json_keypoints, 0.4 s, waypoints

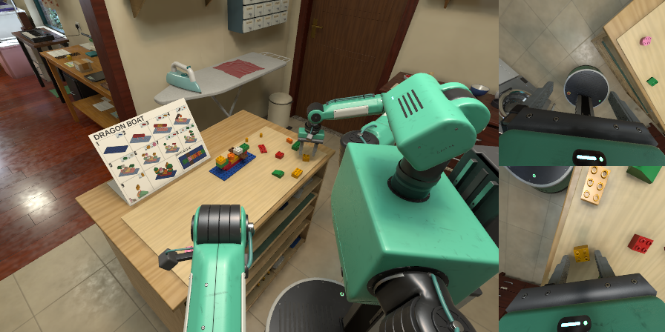R 159 -584 55, 0 1 -100, 100 -5 0, 49. L 412 176 253, 0 0 -100, 10 -99 0, 110. Base. Camera 354 414 792, 6 -76 -65, -99 -10 3
{"right": {"points": [158.3, -584.6, 174.8, 123.9, -582.2, 54.7, 193.3, -585.5, 54.8]}, "left": {"points": [412.5, 175.8, 372.6, 418.7, 111.3, 252.6, 405.6, 240.6, 252.7]}, "base": [0.0, 0.0, 0.000]}

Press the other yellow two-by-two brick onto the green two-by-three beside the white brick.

{"right": {"points": [158.0, -584.5, 173.0, 123.4, -582.2, 53.0, 192.8, -585.7, 53.0]}, "left": {"points": [412.8, 176.3, 372.6, 418.3, 111.3, 252.7, 406.1, 240.7, 252.4]}, "base": [0.0, 0.1, 0.001]}
